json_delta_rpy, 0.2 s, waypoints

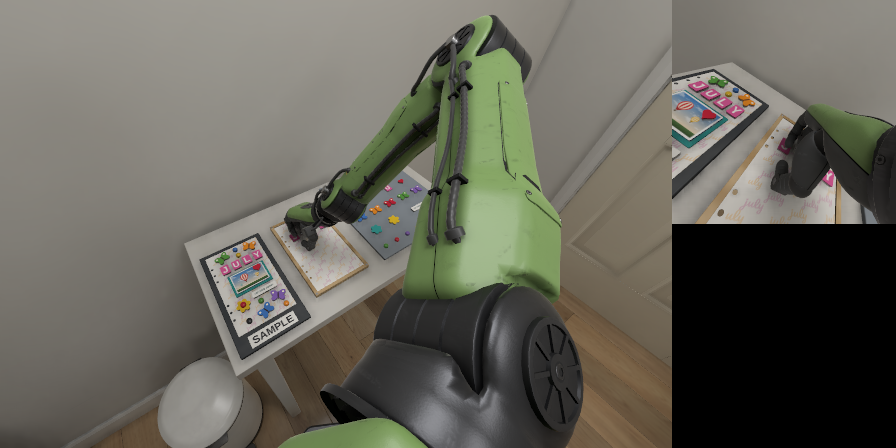R 447 -350 6, 5 14 -99, 99 -17 3, 12, tips 17 28 107, 17 66 108, 6 43 74, -10 40 66. Base. Head -51 48. Camera 99 -62 565, 42 -52 -75, -78 -63 0

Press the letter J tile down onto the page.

{"arm": {"position": {"x": 5.5, "y": -0.9, "z": 1.1}, "rotation": {"roll": -0.1, "pitch": 0.5, "yaw": -0.2}, "grip": 0.14, "thumb": {"thumb_x": 0.0, "thumb_y": -0.2, "thumb_z": 0.1}, "index": {"index_x": 0.0, "index_y": 2.0, "index_z": 0.0}, "middle": {"middle_x": 0.5, "middle_y": 0.1, "middle_z": -0.4}, "ring": {"ring_x": -0.1, "ring_y": 0.8, "ring_z": -0.2}}, "base": {"forward": 0.2, "left": 0.0, "turn_left": 0.0}, "head": {"pan": 0.1, "tilt": 0.0}}
